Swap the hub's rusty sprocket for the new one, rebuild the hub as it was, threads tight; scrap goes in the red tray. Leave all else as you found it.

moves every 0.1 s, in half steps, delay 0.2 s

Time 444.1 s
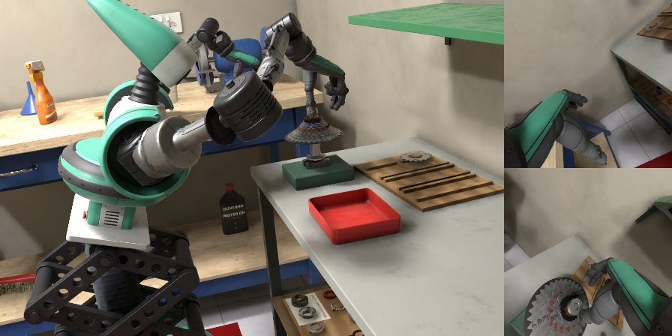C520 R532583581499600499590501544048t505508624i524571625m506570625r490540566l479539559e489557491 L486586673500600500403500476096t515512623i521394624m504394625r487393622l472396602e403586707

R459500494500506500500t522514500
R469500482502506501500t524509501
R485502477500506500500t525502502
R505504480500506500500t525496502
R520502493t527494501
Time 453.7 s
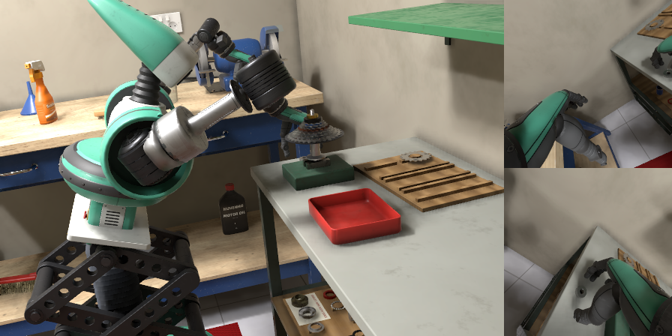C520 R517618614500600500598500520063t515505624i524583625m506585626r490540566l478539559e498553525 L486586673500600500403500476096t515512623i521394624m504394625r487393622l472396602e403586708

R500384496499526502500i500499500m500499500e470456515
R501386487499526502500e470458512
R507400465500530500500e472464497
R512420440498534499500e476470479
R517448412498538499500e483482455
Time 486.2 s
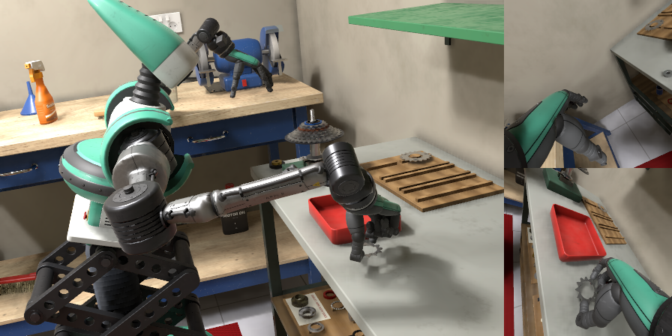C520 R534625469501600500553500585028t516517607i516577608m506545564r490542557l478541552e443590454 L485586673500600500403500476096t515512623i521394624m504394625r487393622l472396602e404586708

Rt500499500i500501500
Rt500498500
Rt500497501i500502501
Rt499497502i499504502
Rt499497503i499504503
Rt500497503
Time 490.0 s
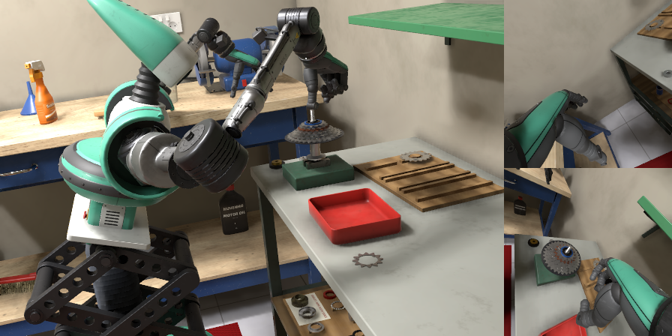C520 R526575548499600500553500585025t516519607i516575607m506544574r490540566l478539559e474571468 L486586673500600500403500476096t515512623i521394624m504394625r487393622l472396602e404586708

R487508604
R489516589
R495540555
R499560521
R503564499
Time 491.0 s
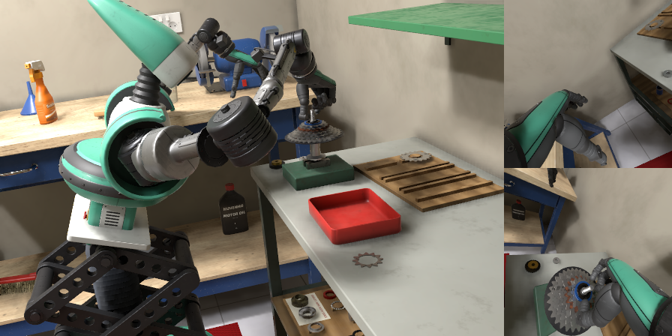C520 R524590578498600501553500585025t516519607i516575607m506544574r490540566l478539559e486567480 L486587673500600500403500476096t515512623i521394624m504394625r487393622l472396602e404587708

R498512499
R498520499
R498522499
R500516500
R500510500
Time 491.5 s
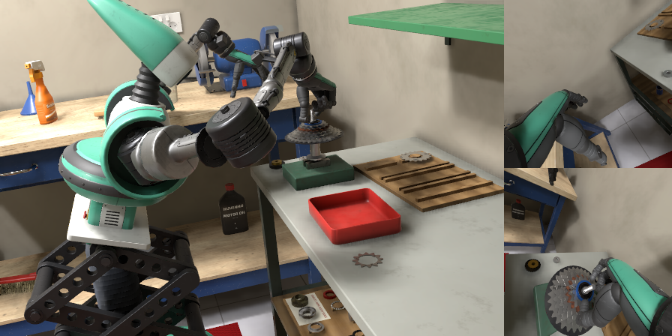C520 R524591578499600501553500585025t516519607i516575607m506544574r490540566l478539559e485567480 L486586673500600500403500476096t515512623i521394624m504394625r487393622l472396602e404586708

hold
hold
Rt500503500i500497500
Rt500505500i500495500
hold
Ri500498500
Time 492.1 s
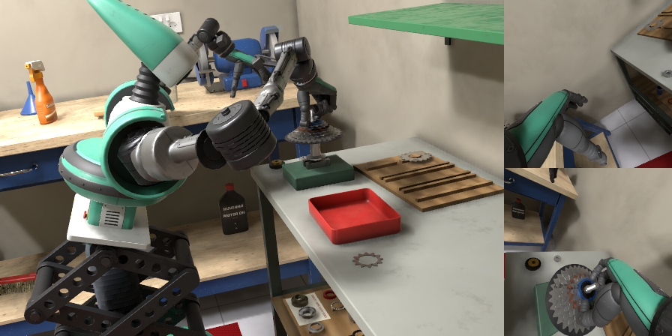C520 R524593578499600501553500585023t516520606i517573607m506544574r490540566l478539559e485568479 L486586673500600500403500476096t515512623i521394624m504394625r487393622l472396602e404586708

Rt500499500
Rt500501499i500496499m500500497r500500498l501500498
R497502501r500500497
R497498501t501503499i501495499m500500497l501500497
R498492499m500500497r500500497
R498488499500500500500m500500497r500500497l500500498
R497484501t500503499m500500497l500500498
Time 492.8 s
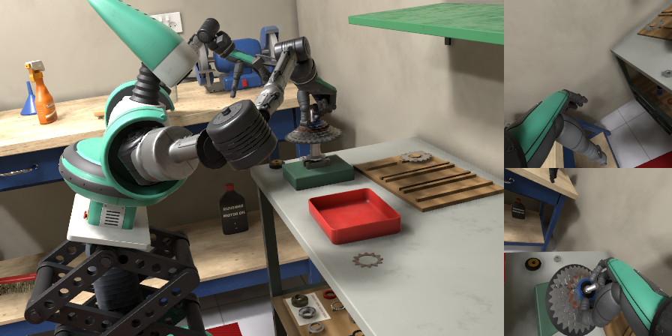C520 R524593578498600501553500585021t517521606i517572608m506544571r490540563l479539557e486568479 L486587673500600500403500476096t515512623i521394624m504394625r487393622l472396602e404586708

R497476501m500500497r500500497l500500498
R498466499
R498456499m500500497r500501498l500501498
R497452501t499502500i500497499l500501499
R497454501m500501500r500502500l500501500
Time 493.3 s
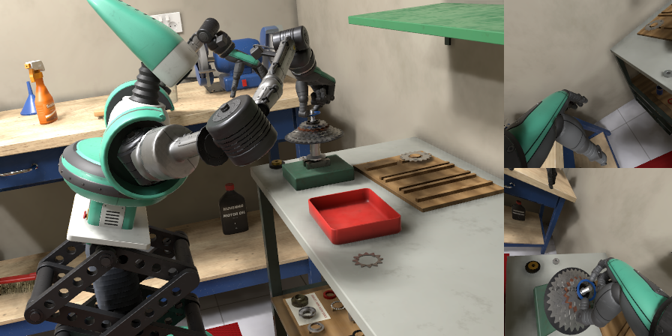C520 R524586578498600501553500585021t517522607i517571608m506544567r490540559l479539554e486566481 L486586673500600500403500476096t515512623i521394624m504394625r487393622l472396602e404586708

R497462501m500500502r500501501l500500501e498478511
R500476500t500502499
hold
hold
R498502499
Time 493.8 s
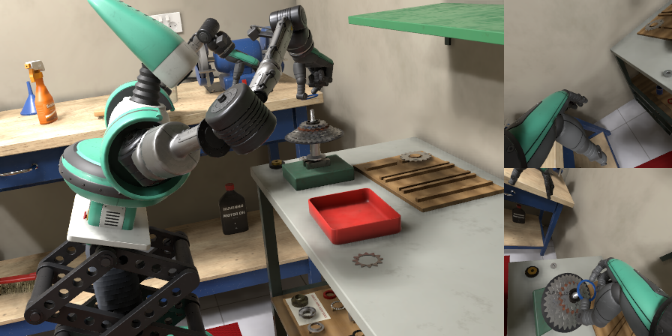C520 R523577578498600501553500585021t516521607i517571608m506544567r490542560l478540554e486562483 L486587673500600500403500476096t515512623i521394624m504394625r487393622l472396602e404587708

R498502496
R498504480
R497504459
R495504430
R494506408
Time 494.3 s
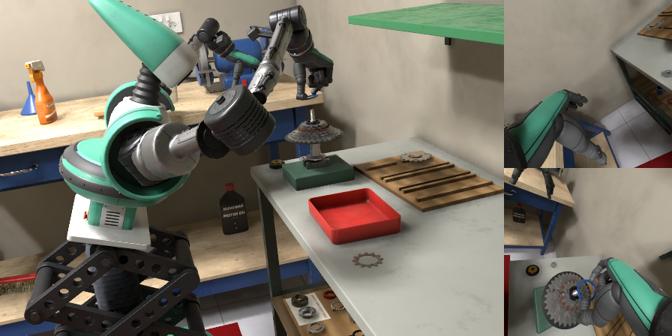C520 R523577576498600501553500585021t517521607i517571608m506544567r490542560l478540554e485562482 L486587673500600500403500476096t515512623i521394624m504394625r487393622l472396602e404587708

R494514396
R494524396
R494546408
R495570425i501496499
R496590451
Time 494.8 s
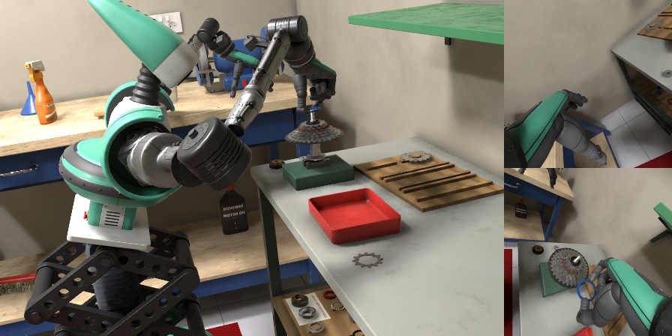C520 R521580552499600502553499585021t517521607i517571608m506544567r490542560l478540554e474572468 L486586673500600500403500476096t515512623i521394624m504394625r487393622l472396602e404587708

R499602474i501497499
R499610490
R499610497
R500608500
R500604500
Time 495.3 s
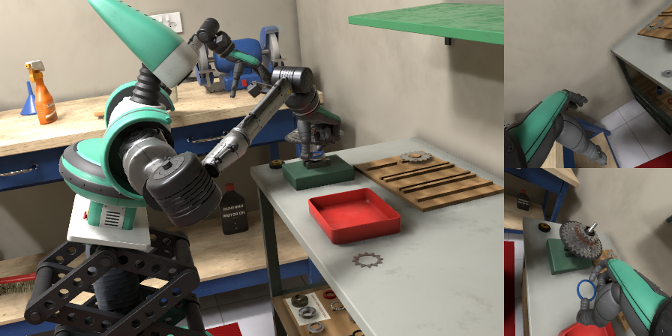C520 R521605543498600501553500585021t517521607i517571608m506544567r490542560l478540554e461582459 L486586673500600500403500476096t515512623i521394624m504394625r487393622l472396602e404587708

R500586500
R500566500i500496498
R500544500
R500528500t500501499i500498499
R500514500t500501500i501499500
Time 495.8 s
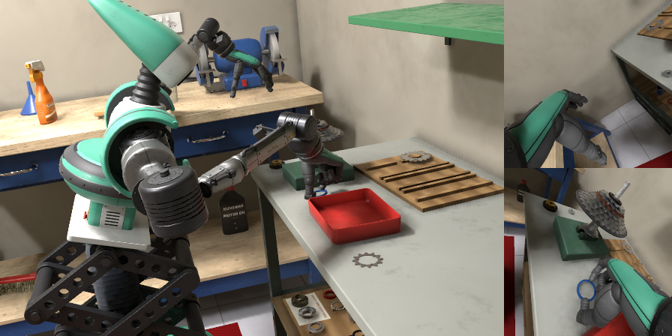C520 R521626543498600501553500585021t517521607i517571608m506544568r490542560l478540554e456586457 L486586673500600500403500476096t515512623i521394624m504394625r487393622l472396602e404587708

Rt500499500i501500500
Rt500498500i500501500
Rt500497500i500503500
Ri499504500m500500503r500500502l500500502
Rm500500504r500499504l501499503
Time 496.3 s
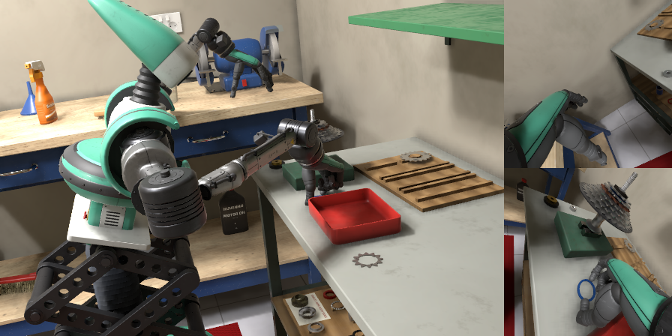C520 R521629543498600501553500585022t517520607i517572608m506544568r490542560l478540554e456586457 L486586673500600500403500476096t515512623i521394624m504394625r487393622l472396602e404587708

Rm500500505r500499505l501498503
Rm500500504r500499503l501499503
Rt499500500r500500502l500500502
Rr500500502
Rl500500501
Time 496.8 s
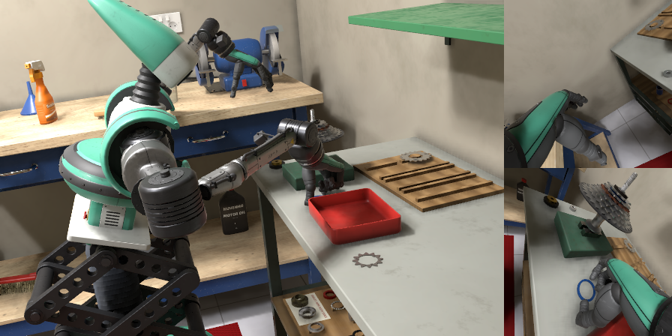C520 R521629543498600501553500585026t517518607i517575608m506544574r490540565l479539558e456586457 L486586673500600500403500476096t515512623i521394624m504394625r487393622l472396602e404587708

Rl500500501
R498500499t500497500i499503500
R498486499t499494504i498506504
R500466500
R500442500
R499424502499500502500i500501501
R499408502
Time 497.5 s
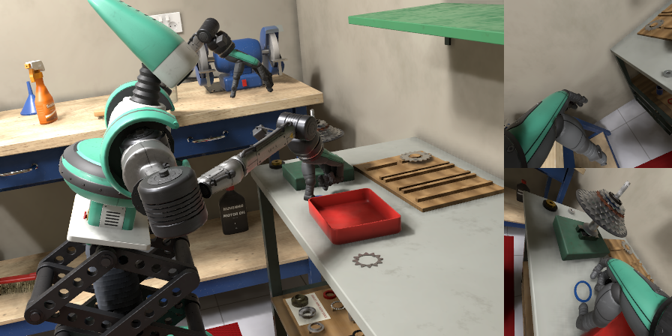C520 R521624543498600501553500585034t515513610i515581611m506544574r490540566l479539560e456586457 L486586673500600500403500476096t515512623i521394624m504394625r487393622l472396602e404587708

R500398500
R500392500
R499392502501500503500
R499394513
R501400531e551460535
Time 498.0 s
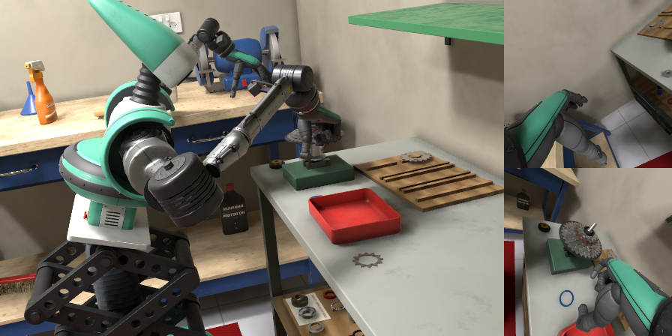C520 R521598543498600501553500585035t515512611i515582612m506544574r490540566l479539560e462583459 L486586673500600500403500476096t515512623i521394624m504394625r487393622l472396602e404587708

R503418558e561452546
R505440582501500503500e565452555
R506468599e567460563
R509486607e561462566
R508498605e554468567
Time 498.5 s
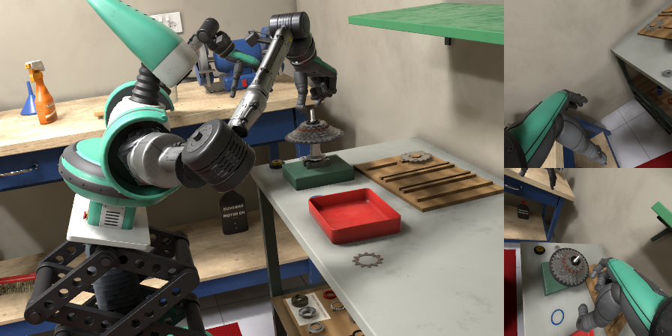C520 R522577556495600501553501585035t515512611i515582612m506544574r490540566l479539560e476573469 L485586673500600500403500476096t515512623i521394624m504394625r487393622l472396602e404586708

R505506594502500501500e545476561
R503530562e525492533
R502552529
R500562504
R498558499
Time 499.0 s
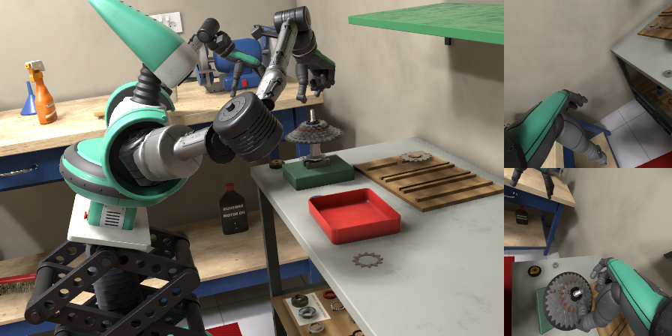C520 R523579578494600501553502585035t515512611i515582612m506544574r490540566l479539560e488566484 L486586673500600500403500476096t515512623i521394624m504394625r487393622l472396602e404587708

R500542500
R500526500
R500512500
hold
Rm500500501
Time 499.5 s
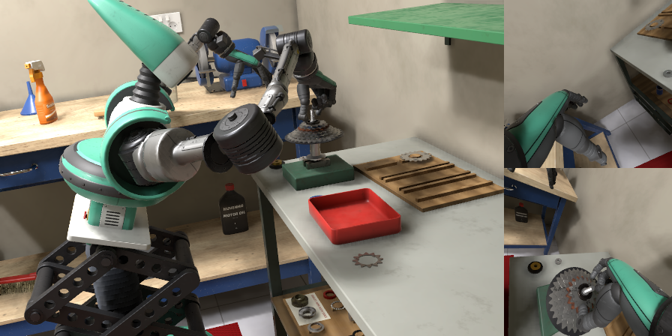C520 R523590578495600502553501585035t515512611i515582612m506544574r490540566l479539560e488570481 L486586673500600500403500476096t515512623i521394624m504394625r487393622l472396602e404586708

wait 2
R500510500497502498500
R500518500
R497520501497500498500
R497516501
R497510501
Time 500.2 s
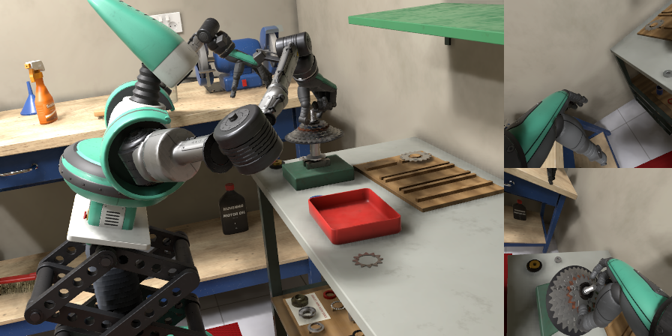C520 R524592578495600500554502584035t515512611i515582612m506544574r490540566l479539560e488571481 L486586673500600500403500476096t515512623i521394624m504394625r487393622l472396602e404586708

hold
hold
Rt501503496i500499500
Rt501505496
hold
Rt500501500i500498500
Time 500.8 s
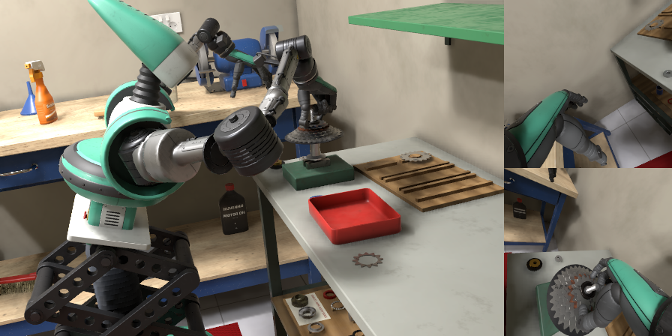C520 R524593578496600500554502584035t515513610i515582612m506544574r490540566l479539560e488571481 L486586673500600500403500476096t515512623i521394624m504394625r487393622l472396602e404586708

Rt500504500i501493499m500500498r500500498l500500499
Rt500505500i501491499m500500497r500500497l501500497
Rt500506499
Rt500504499i501495499m500500497r500500497
Rt500505499m500500497r499500497l500501498
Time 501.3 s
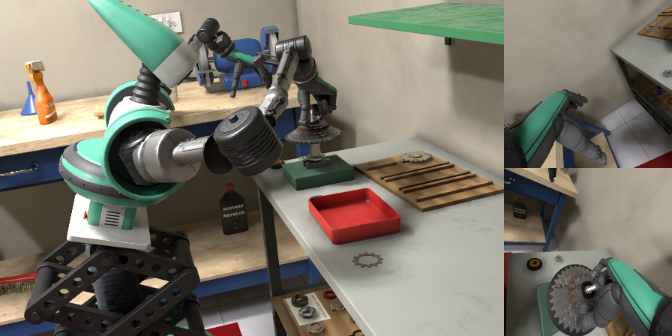C520 R524593578496600500554502584032t516515608i515581612m506544573r491541565l479539559e488571481 L486586673500600500403500476096t515512623i521394624m504394625r487393622l472396602e404586708

Rm500500497
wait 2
R497500501
R497498501
Ri500496500m500499498r500501499
R497498501
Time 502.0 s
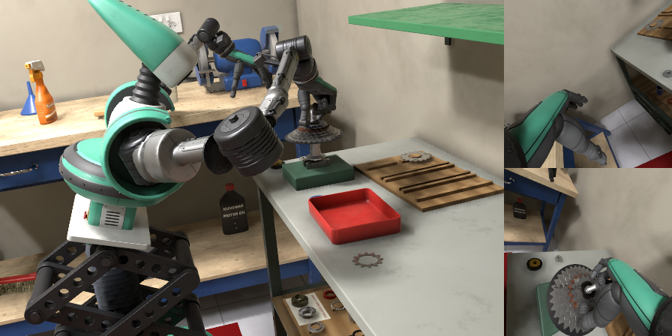C520 R524593578496600500554502584032t516515608i516580611m506545571r490540561l479540555e488571481 L486586673500600500403500476096t515512623i521394624m504394625r487393622l472396602e404586708

R497496501i500495500m500499498l500500499
R499494502t501506499i501494499m500500497l500501499
Rr500501498l500501498
R497498501501500498500t500507498i501493498m500500497
Rt500508498i501493498m500500497r500501498l500500498
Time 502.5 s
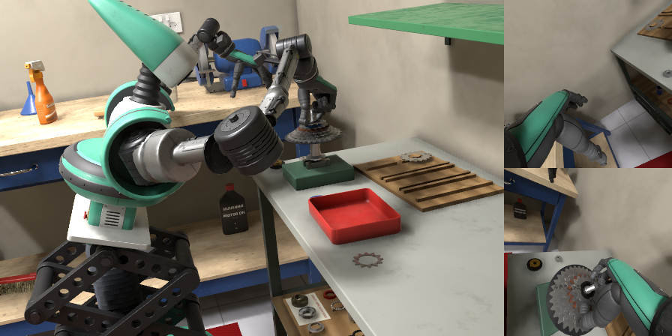C520 R524592578495600500554503584031t516515608i515579611m506544568r490541560l478540554e488571481 L486586673500600500403500476096t515512623i521394624m504394625r487393622l472396602e404586708

Rt500509498i501492498r500501498l500501498
Rm500500497r500501498
hold
hold
hold
R499502502
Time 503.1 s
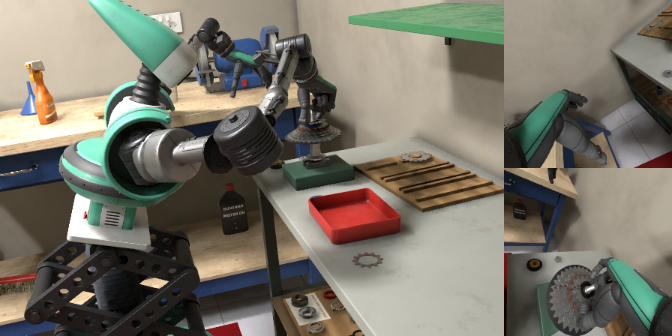C520 R524592578496600500554502584031t516515608i516579611m506545564r490543557l478542551e488571481 L486586673500600500403500476096t515512623i521394624m504394625r487393622l472396602e404586708

R499504502r500500499
R499506502t500506500i500494499m500500502r500499501l501499501
Rt500501503i500499501m500498504r500498504l501497503
Rt499497504i499503502m500499509r500498505l501498507
Rt499496503m500499510r500499504
R497504501t499496502i499504501m500501508l500500504
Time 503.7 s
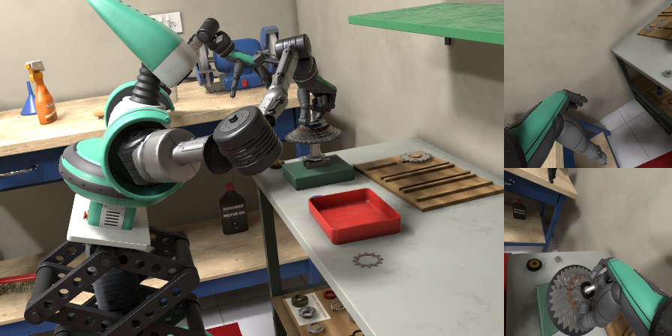C520 R524592578496600501554502584031t516515609i515579611m506544564r490542558l478541553e488571481 L486586673500600500403500476096t515512623i521394624m504394625r487393622l472396602e404586708

Rt500496504i500504504m500501505r500500502l500500502
R497498501t500498503m500501504r500500502
R499494502t501502499i501496495m500500502r500499504
R499486502t501506492m501500500
R497482501i501495492m500500498r500500502
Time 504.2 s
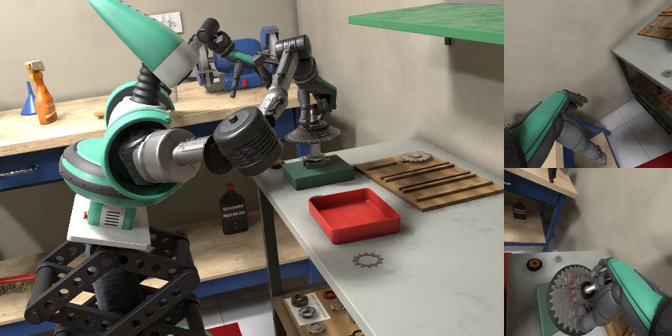C520 R524593578496600500554502584039t515510615i515585616m506544575r490541563l478539559e488571481 L486586673500600500403500476096t515512623i521394624m504394625r487393622l472396602e404586708

R498484499t500501498i500499500
R498490499t500502500i501496498m500500498r500500499
R500494500t500506500i501493498m500500497r500500497l501500497
R500496500t500508498i501492496r500500498l501500498
Rt500503500i500497500
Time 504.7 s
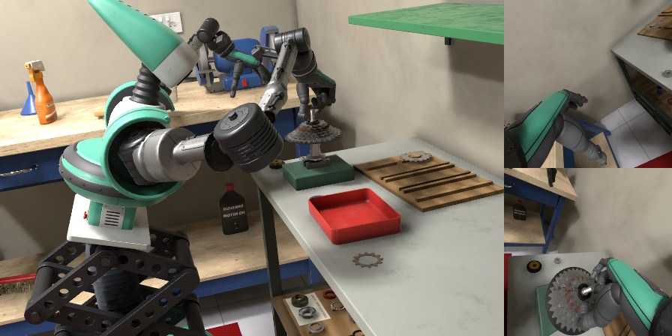C520 R523589578496600500554502584031t516515609i516578609m506544574r490540566l478539559e488570482 L485586673500600500403500476096t515512623i521394624m504394625r487393622l472396602e404586708

R500504500t500496502i499505504m500500501r500500501l500500501
R500510500t499491504i498509506m500500502r500500502l500500502
R500514500i498508504
R500512500i499505502
Rt500498500m500500501l500500501
